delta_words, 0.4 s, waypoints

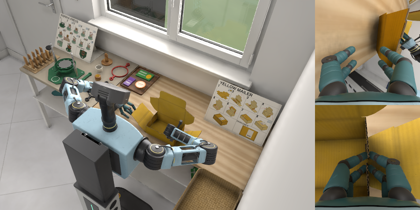R 179 1454 1109, 30 83 47, 84 0 -55, 0, tips 18 -5 130, 19 9 130, -19 6 131, -19 -7 131. L -136 1437 1279, 68 61 -41, 53 -79 -32, 53, tips 18 35 131, 19 -35 131, -19 -35 131, -19 35 131. Base. Camera 1492, 2 72 69, 100 -3 0

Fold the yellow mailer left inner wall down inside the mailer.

R down 3 tipaway 0t500510496i500481491m500481490r500517491 L right 23 up 8 near 14 tipnear 3 tipright 6 open 1t500500500i500500500m500500500r500500500 B500500500
